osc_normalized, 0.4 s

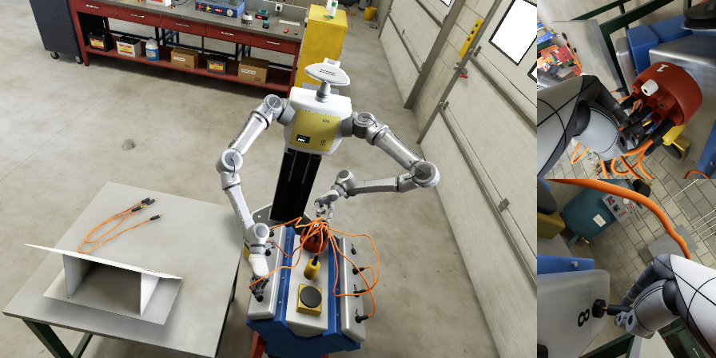R 874 -148 44, 48 -13 -87, 82 42 39, 2, tips 16 37 134, 18 62 136, 7 49 68, -12 47 60. L 524 102 144, 95 7 -30, 6 92 39, 1, tips 16 -37 134, 17 -61 135, 7 -48 68, -11 -47 60. Base. Camera 1501 -185 1200, -75 0 -66, -12 98 14

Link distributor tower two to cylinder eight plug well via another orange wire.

[0.000, 0.000, 0.000, 0.000, 0.000, 0.000, 1.00, 0.000, 0.000, 0.000, 0.000, 0.000, 0.000, 0.000, 0.000, 0.000, 0.000, 0.000, 0.000, -0.002, 0.001, 0.009, -0.001, -0.011, 0.013, 0.99, 0.000, 0.000, 0.000, 0.000, 0.000, 0.000, 0.000, 0.000, 0.000, 0.000, 0.000, 0.000, 0.000, 0.000, 0.000]
